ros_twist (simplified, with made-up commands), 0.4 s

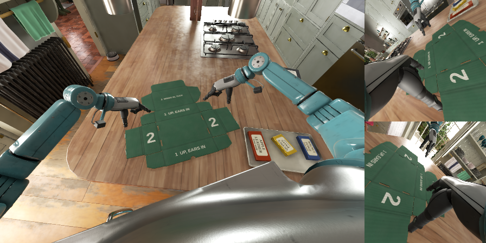R 479 -321 1013, 4 8 -100, 41 91 9, 72, tips 15 -12 123, 16 106 124, 6 44 75. L 492 57 1013, 3 -8 -100, -34 94 -9, 72, tips 15 12 123, 16 -106 124, 6 -44 75. Base. Head -18 55. Camera 102 -22 1474, 55 -18 -82, -31 -95 0

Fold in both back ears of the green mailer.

right_twist: {linear: {x: 0.044, y: 0.004, z: -0.038}, angular: {x: 0.00, y: 0.00, z: 0.00}}
right_gripper: {position: 0.049}
right_thumb: {thumb_x: 0.001, thumb_y: 0.040, thumb_z: 0.000}
right_index: {index_x: -0.002, index_y: -0.046, index_z: -0.010}
right_middle: {middle_x: 0.000, middle_y: 0.000, middle_z: 0.000}
left_twist: {linear: {x: 0.044, y: -0.011, z: -0.038}, angular: {x: 0.00, y: 0.00, z: 0.00}}
left_gripper: {position: 0.049}
left_thumb: {thumb_x: 0.000, thumb_y: -0.040, thumb_z: 0.000}
left_index: {index_x: -0.002, index_y: 0.046, index_z: -0.010}
left_middle: {middle_x: 0.000, middle_y: 0.000, middle_z: 0.000}
cmd_vel: {linear: {x: 0.000, y: 0.000}, angular: {z: 0.000}}
head: {pan: 0.00, tilt: 0.00}
